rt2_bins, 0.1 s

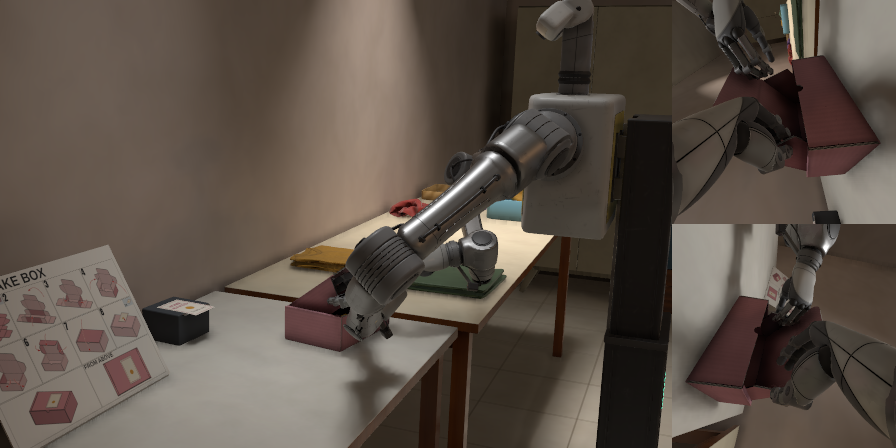R 469 -83 921, 90 -15 -41, 26 94 23, 36, tips 14 22 134, 25 74 136, 7 74 135, -12 78 131. L 545 102 896, 90 -13 -41, 2 96 -26, 0, tips 19 -49 130, 26 -61 134, 7 -63 135, -11 -64 134. Base. Camera -173 1750 1429, 39 -90 -19, -92 -40 2

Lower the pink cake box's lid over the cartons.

0 124 113 130 128 129 126 152 127 125 128 128 130 128 128 130 128 128 130 128 128 128 128 128 128 128 255 128 128 128 128 128 128 128 128 128 128 128 128 128 128 128
